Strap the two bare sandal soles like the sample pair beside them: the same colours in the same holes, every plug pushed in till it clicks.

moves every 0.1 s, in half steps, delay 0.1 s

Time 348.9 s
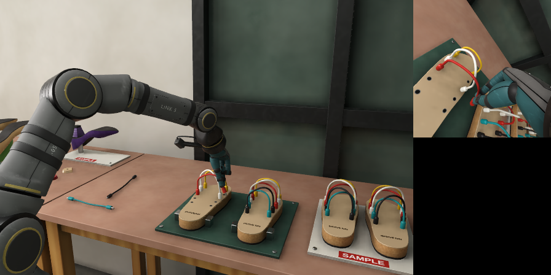C515 R509586466505599485549511587000t513535605i515548607m505537556e437518400

R536496548531490542500t500515495i501481493m500500498
R521510542535490544500t500518493i500479491m500501498
R501522529536490546500t501520492i501477490
R489530518536490546500t504522491i505475489
R486530511528492539500t503520492i504476490
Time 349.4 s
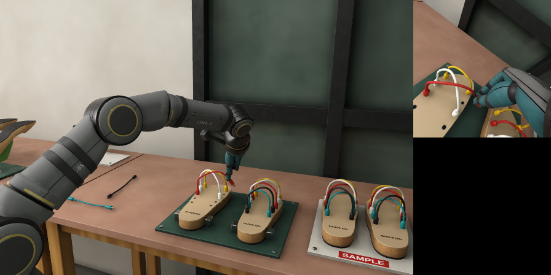C515 R513587475474596507540505592000t512536605i514548607m505538553e455529400

R488524507521494529500t502513495i502483494
R492514503512498516500
hold
hold
hold
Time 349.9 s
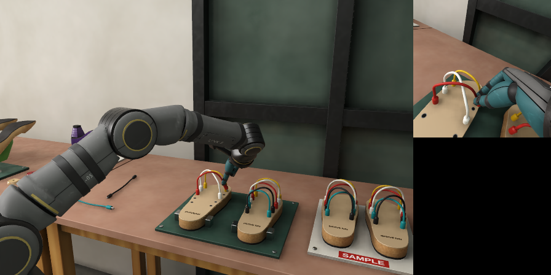C515 R510590477458589517536500593000t511536605i513548607m505538553e461534398

R500492500
R499486498
R498482494495504494500
R496484488491508484500e467464502
R493490483485512476500e450450502
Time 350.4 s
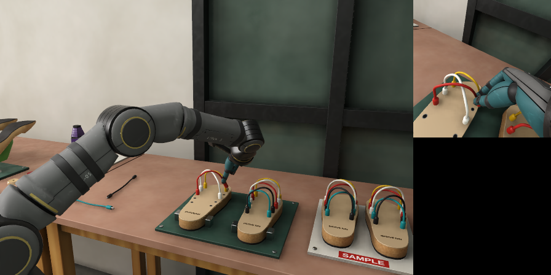C515 R510588476460590516538500593000t511536605i513548607m505538553e461533398

R490498480480516470500
R489504476478520467500t503515495i504481493
R491508474477520465500
R491508474477520465500t503517494i504479492
R491508474477520465500t503519492i504476490
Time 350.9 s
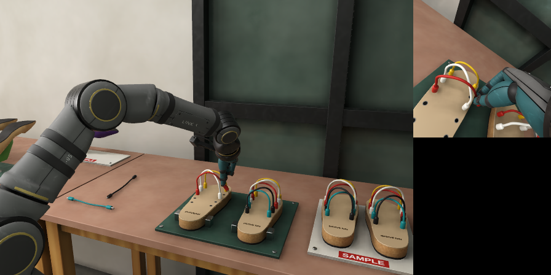C515 R509589470486599505551503586000t511537605i513548607m505538553e446520398

R489508476477520465500t504521491i505474489
R489510476477520465500t504524489i505472487
R489512476477518465500t504526487i505470485
R491512477478518467500
R493516480480516473500
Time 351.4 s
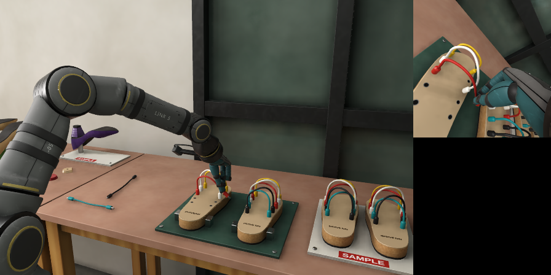C515 R508591465509599490563502578000t512537605i514548607m505538553e434517400

R495522486483512477500t504525488
R498528491489508486500t503517493i504479491m500499502
R499528496t502499498i501496497m500500505
R500520497t501486500i499508499m500499508
R500510500t502484499i500509498
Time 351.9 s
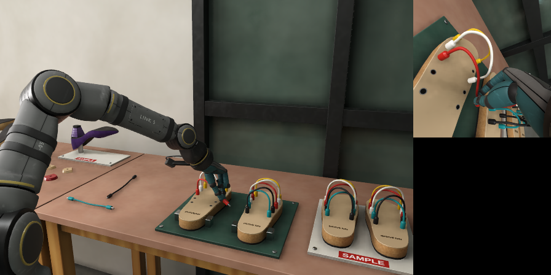C515 R507597462521596480568500573000t512534604i513549606m505537557e425520406

Rt501483500i499510499
Rt500493500i499505500m500500502
Rt500498500
Rt500501500m500500501
R503494498i500499500
R506486495
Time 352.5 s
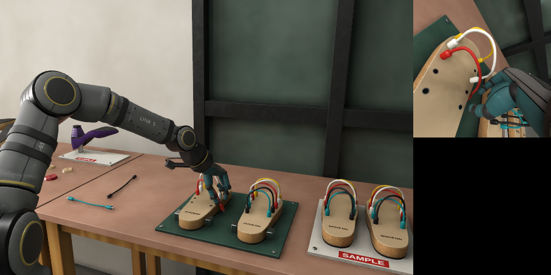C515 R507597462521596480568500573014t513521604i512558605m505537562e425520406

R511470492
R513458488
R513458488
R510466490
R508480494
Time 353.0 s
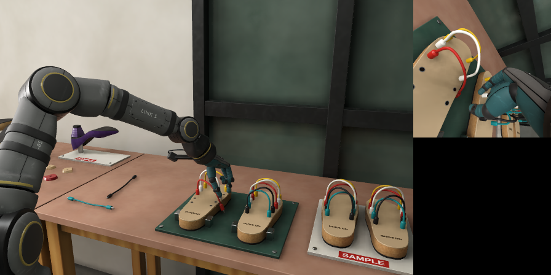C515 R510590460521596480568500573013t513521604i512557605m505537562e426518404

R503490498
R502496499
hold
hold
R501502502502498503500t500502500i500497500
R501506502506496505500i501497500
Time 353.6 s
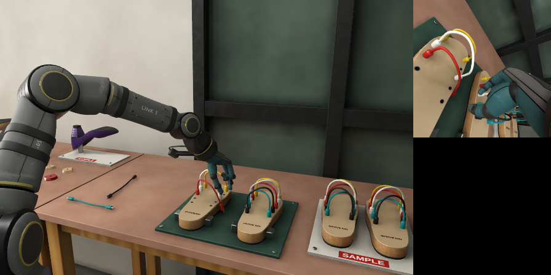C515 R510588460521596480568500573013t513521604i512557605m505537562e426517402

R504510502510492510500t501509498i502490497m500500499
R504514502514490512500t500503500i500498500m500500501
R504516502515488514500t500506498i500493498m500500499
R504522502514488512500t499497501i499503501m500500501
R504528502510490510500t500503500i500497500
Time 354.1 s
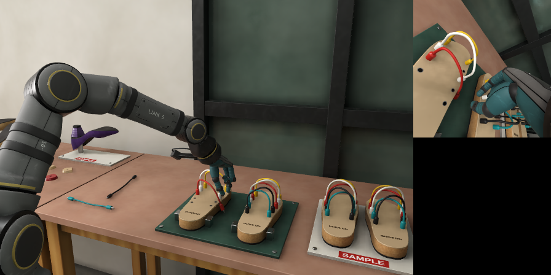C515 R510591461515598489564499577003t513528603i513550604m505536562e433515398

R501536502506494508500t501511497i502490497m500500498
R501534502t500501500i500499500m499500500
R500528500t499495501i499506501m500500501
Rt499492502
hold
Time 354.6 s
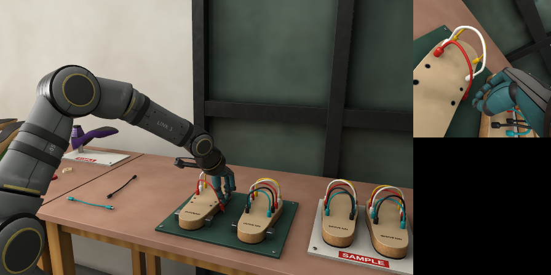C515 R511598461511599493561499579003t513528603i513550604m505536562e438516398

R500502500
hold
hold
R497508502
R494518505503498500500
R492524509
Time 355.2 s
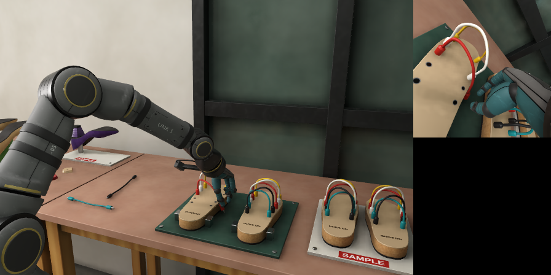C515 R510599461511599493561499579007t512525604i513553605m505537563e438516398

R492522509t500502500i500499500
R490518510t500504500i500496500
R490512510
Rt500504500i500496500
R497502502t500504500i500496500
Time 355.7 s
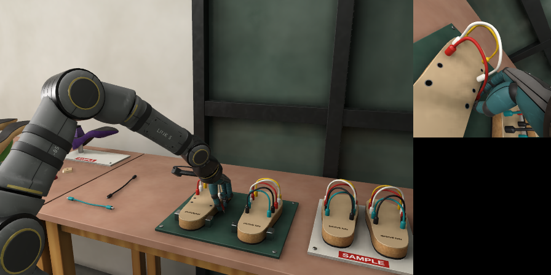C515 R508603463510599495560498580003t512528604i513550605m505537563e438518399

Ri500496500
Rt502504499i501495499m500500499
Rt504513495i503487494m500500497
Rt505522491i504480490
Rt505523490i504479489m500500497
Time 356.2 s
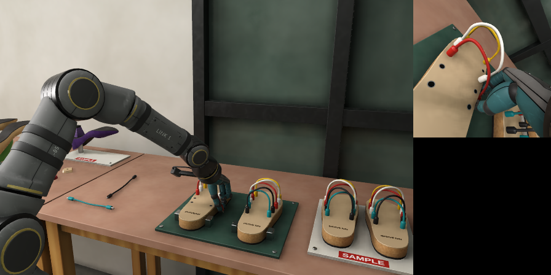C515 R508603463510599495560498580000t511529604i514548605m505537562e438518399

R498498501m500500497
R501486502i504479490
R502470503m500500497
R505446504501498502500
R508430504502496506500t506516494i503485493m500500497
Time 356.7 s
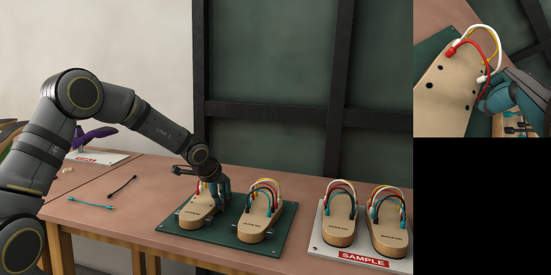C515 R508601464510599495560498580000t510531604i514547605m506537557e437517398

R516430505506494511500t505509497i502491497
R523440515509492518500i501491497m500500498
R529462529515486527500t503510497m500500498
R534480542518482534500m500501498
R530496547522480536500i501489496
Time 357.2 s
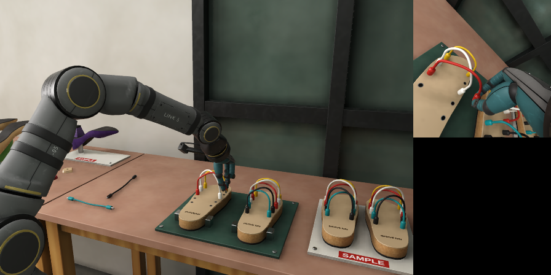C515 R512588467498600501555501584000t513530604i514548605m506537554e445519396

R520508547523480538500t501513495i502487494
R502520536524478539500t502516494i503485493
R489530526522478541500t502518493i503483492
R485530513519482533500t503520491i504481491
R488526507513488525500t502518493i501483493
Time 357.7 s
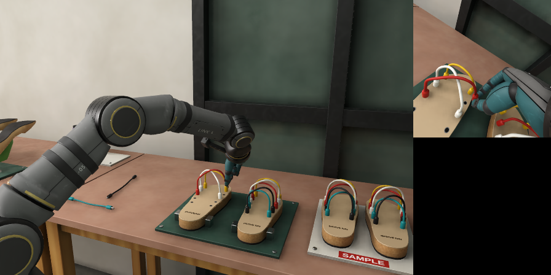C515 R513591476471595512542501591000t513531604i515547605m506538553e458530398

R492516503508494514500t503510497i499490496
Rt504508498i499491497
Rt505508497i497491496
Rt506509497
Rt504510497i501491497
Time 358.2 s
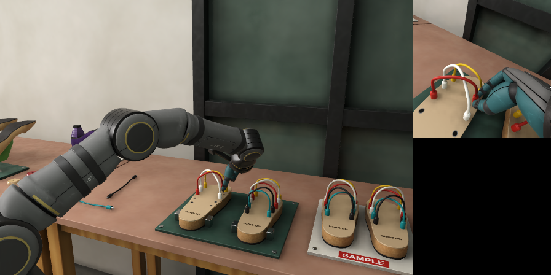C515 R511594477459590516536500593000t512530604i513547605m506538553e462535398

hold
hold
hold
R502502499505500506500
R506504498509500513500t501510496i502490496
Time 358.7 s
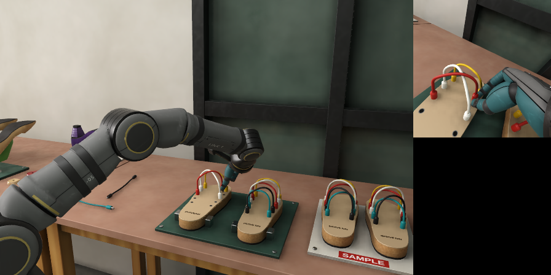C515 R511594477459590516537500593000t514531604i513548605m506538553e462535398

R509506498513500518500
R509506498513500518500
R506508498509500513500
R503510498
R500510500
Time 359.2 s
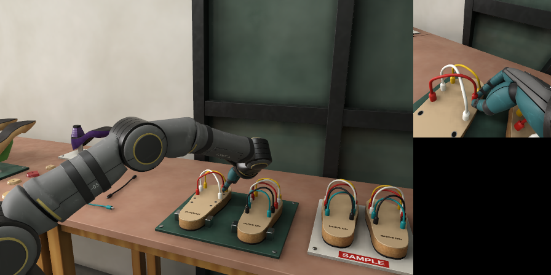C515 R512595477450583523537497593000t513530604i514547605m506538553e467540396

R500510500
R500508500t500510497
Rt500505499i500496499
Rt500502500i500498500m500500501
Rt500497502i499506502m500499510
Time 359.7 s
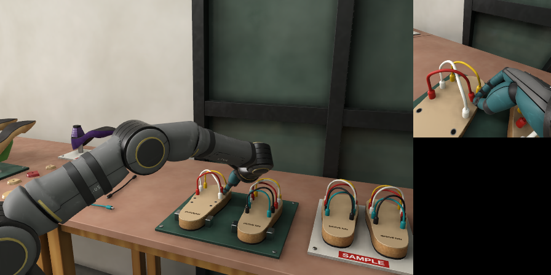C515 R512597477449583523537496593000t513535603i514543604m506538553e467540396

Rt500500501
Rt500493501i499506501m500500505
Rt500490501i499505500m500500502
R500498500t500489501
Rt500492500
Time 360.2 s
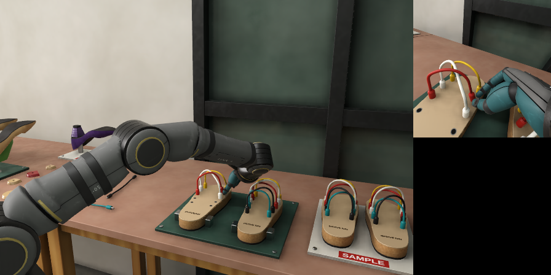C515 R512597477449583523537497593004t513527604i513551605m506537561e467540396

R502494499t500499500
R500492500t500502500i500501500
R497486500
R493484500
R493484500
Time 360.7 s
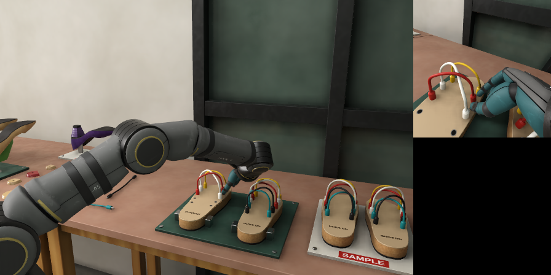C515 R512596477449583523537497593007t513525605i513552605m506536562e467540396

R496488501
hold
hold
hold
R494496499t500504500i500498500
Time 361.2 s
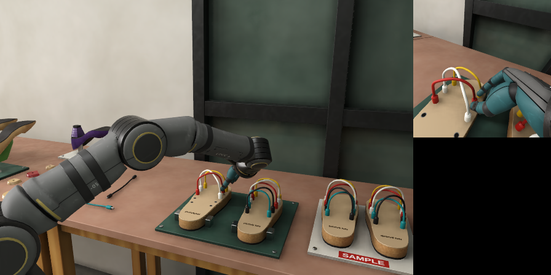C515 R511594477449583523537497593006t513525605i513553605m506536562e466538396

R489494498t500506500i500495500e488486504
R490494500
Rt500506500i501495500
R498498501t500505500i501495500
Rt500506500i501495500
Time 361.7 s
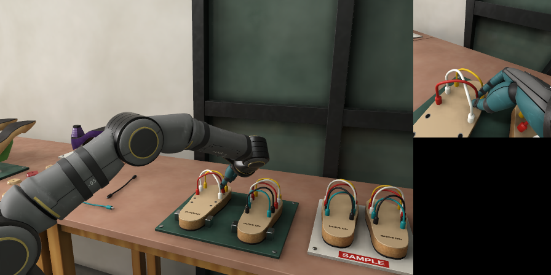C515 R509593477449583523537496593000t513532605i514547606m506536562e465536396

Rt500507499i501494499
Rt500508499i501493498
Ri500496499
Rt500511496i501490497m500500499
Rt501512496i502487496m500500498
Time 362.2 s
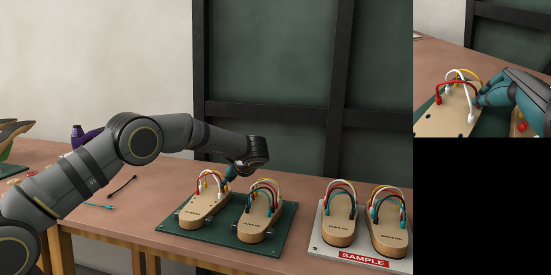C515 R509593477449583523537496593000t513534606i513547606m506536562e464536396

Rm500500497
R504502499
R507506500t500513496m500500498
R508510501m500500498
R506514501
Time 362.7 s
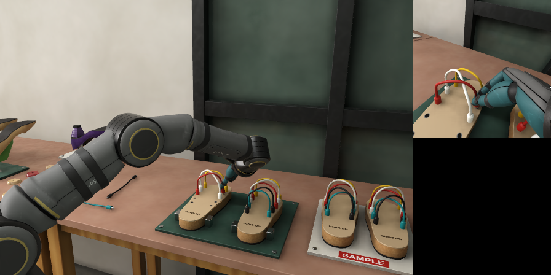C515 R510593477449583523537496593000t514534606i514544606m506536558e465537397

R504514502t500513496
R503512500
hold
Rm500500501
hold
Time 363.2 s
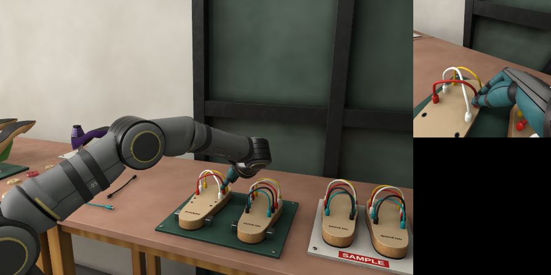C515 R511594477449583524537496593000t514534606i515544606m506536558e466538397

hold
R501512502
R501514502
R501520502
R501522502
R501520502
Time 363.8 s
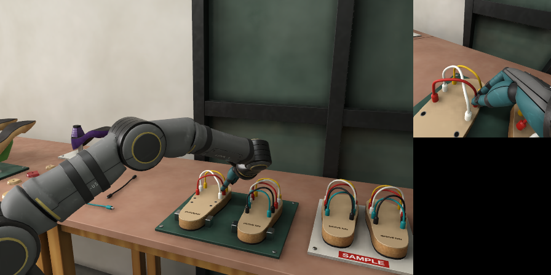C515 R511595477449583524537496593000t514534606i515544606m506536558e466539397

hold
hold
hold
R498510501t499511497i501492497m500500501
R498502501t499504498i500498499m500500502
